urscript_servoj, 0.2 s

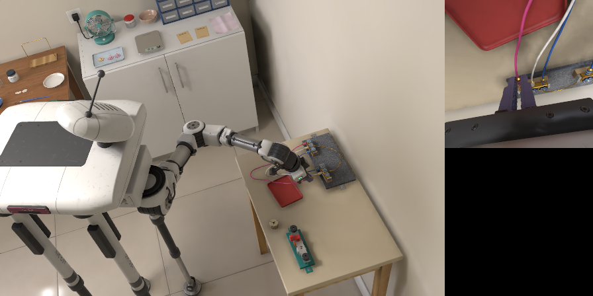R joints -83 81 87 110 -61 -77 -49, 755 260 58, 44 18 -88, -36 93 0, 8. Torso joints 595. Base. Camera 810 -920 1623, -20 64 -75, 98 12 -16
servoj([-1.4471, 1.4126, 1.5143, 1.9190, -1.0691, -1.3447, -0.8513])
rq_move(237)
set_torso([0.595])
set_base([0.000, 0.000, 0.0000])

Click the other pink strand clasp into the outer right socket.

servoj([-1.3992, 1.3962, 1.5235, 1.8399, -1.0360, -1.3115, -0.8488])
rq_move(255)
